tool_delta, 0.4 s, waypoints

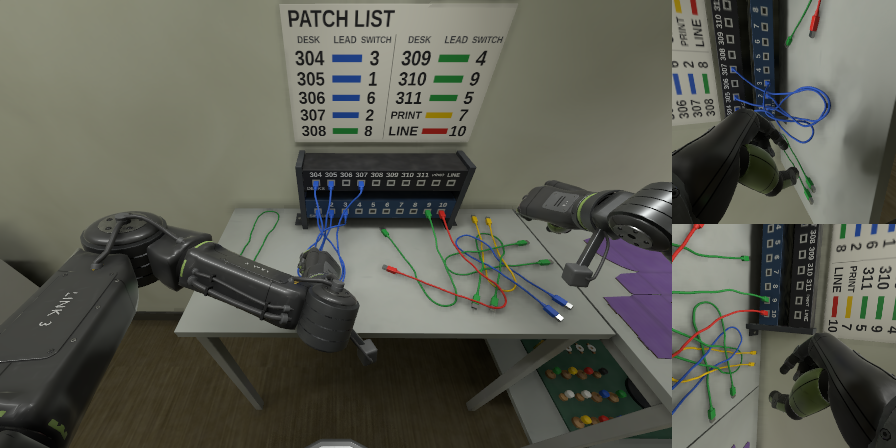R 419 340 387, 56 71 43, -61 1 79, 15, tips 15 26 124, 15 68 125, 6 44 74, -10 40 66, -21 39 60. L -68 438 310, -61 71 36, -49 1 -87, 15, tips 15 -26 124, 15 -68 125, 7 -43 74, -10 -40 66, -21 -39 59. Base. Head 0 42. Camera 1350, 0 67 75, 100 0 0

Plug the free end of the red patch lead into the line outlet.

R500500501500500500499t499500499i500500500m499500500r500500500l501500500 L514503493496500496499t500500500i500501500m500500500r500500500l500500499 B500500500
